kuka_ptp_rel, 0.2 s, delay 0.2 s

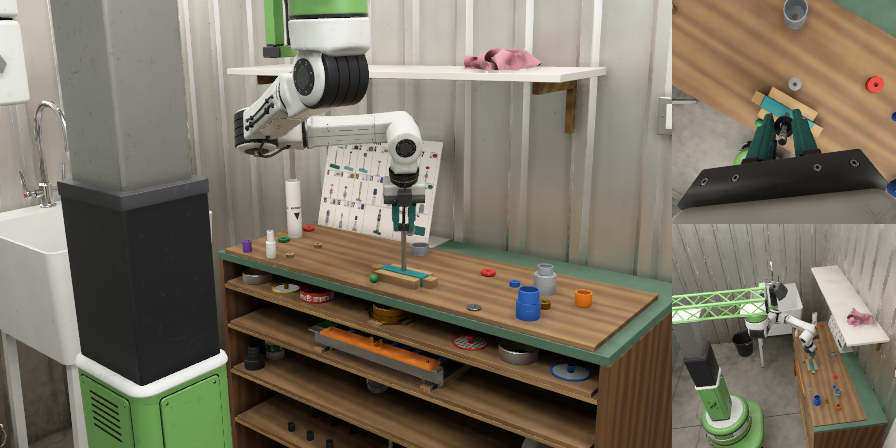R joints -79 70 103 124 -47 -90 92, 694 118 153, 25 21 -94, 65 -76 0, 25. Torso joints 528. Base. Camera -636 -907 607, 70 66 -26, 68 -74 -3

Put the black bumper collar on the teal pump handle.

PTP_REL {A1 0.58, A2 -0.28, A3 2.96, A4 2.89, A5 7.76, A6 -1.57, A7 -3.65}
GRIP(0.0)
